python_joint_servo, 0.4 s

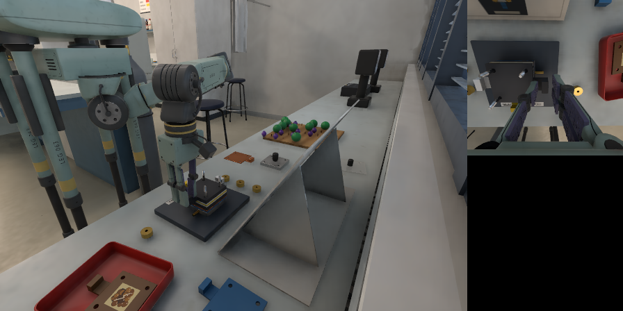R joints -55 106 81 123 70 88 -69, 606 -65 84, -2 -2 -100, -1 -100 2, 26. Torso joints 562. Base. Camera 953 -372 386, -52 75 -42, 82 57 -1
arm.servo_j([-0.968, 1.856, 1.406, 2.153, 1.223, 1.538, -1.196])
arm.gripper.move(0.026)
torso.move(0.562)
base.move(0.000, 0.000, 0.000)

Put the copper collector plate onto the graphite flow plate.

arm.servo_j([-0.979, 1.881, 1.356, 2.133, 1.176, 1.570, -1.177])
